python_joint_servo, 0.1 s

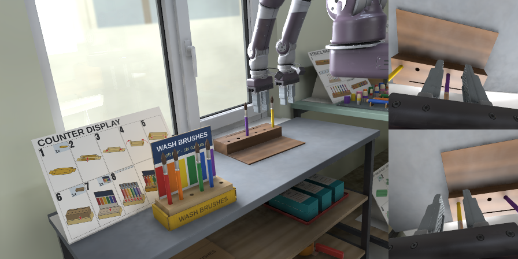R joints -11 58 12 87 0 23 16, 487 -107 182, 0 0 -100, 8 100 0, 34. L joints -18 56 22 71 0 31 14, 501 42 183, 0 0 -100, 8 100 0, 34. Torso joints 847. Base. Camera -349 995 502, 78 -56 -29, -61 -79 -11
right.servo_j([-0.192, 1.014, 0.201, 1.526, -0.006, 0.399, 0.280])
right.gripper.move(0.034)
left.servo_j([-0.323, 0.982, 0.384, 1.237, -0.003, 0.542, 0.243])
left.gripper.move(0.034)
torso.move(0.847)
base.move(0.000, 0.000, 0.000)

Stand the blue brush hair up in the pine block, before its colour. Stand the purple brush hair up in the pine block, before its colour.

right.servo_j([-0.173, 1.113, 0.154, 1.384, 0.004, 0.481, 0.272])
left.servo_j([-0.303, 1.118, 0.305, 1.075, -0.012, 0.640, 0.209])
